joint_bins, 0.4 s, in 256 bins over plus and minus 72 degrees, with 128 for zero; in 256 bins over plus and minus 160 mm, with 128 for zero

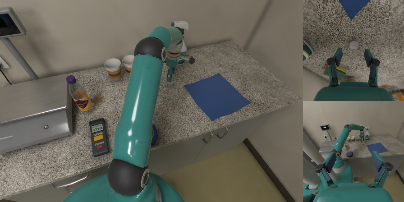R joints 9 -9 111 61 95 82, 312 -111 456, -6 99 -12, 99 5 -12, 96. L joints 50 36 63 -14 66 97, 390 652 66, 1 0 -100, -60 -80 -1, 62. Torso joints 588. Camera 84 72 659, 20 59 -78, 95 -32 0

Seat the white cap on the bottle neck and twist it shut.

128 128 128 128 128 128 255 129 132 132 127 121 129 166 128
